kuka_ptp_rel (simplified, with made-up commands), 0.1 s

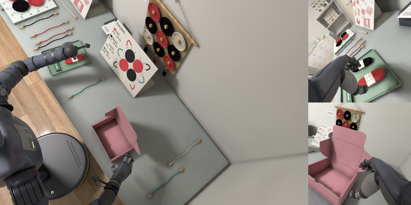R joints -17 49 18 126 75 -50 7, 448 -277 961, 21 49 -85, 93 18 33, 80, tips 16 0 124, 21 94 125, 4 95 126, -13 95 122, -27 92 108. L joints 23 43 -12 98 6 -114 87, 490 490 886, 0 3 -100, -3 -100 -3, 62, tips 15 -9 124, 21 -85 125, 4 -85 126, -13 -86 121, -28 -88 110. Torso joints 702. Camera 382 -348 2169, 31 21 -93, 85 -49 17

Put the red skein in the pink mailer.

R: PTP_REL {A1 -0.06, A2 -0.02, A3 0.06, A4 0.02, A5 0.03, A6 0.01, A7 -0.04}
R: GRIP(79.8)
L: PTP_REL {A1 -1.28, A2 -0.51, A3 -0.18, A4 -1.26, A5 -0.41, A6 2.83, A7 0.32}
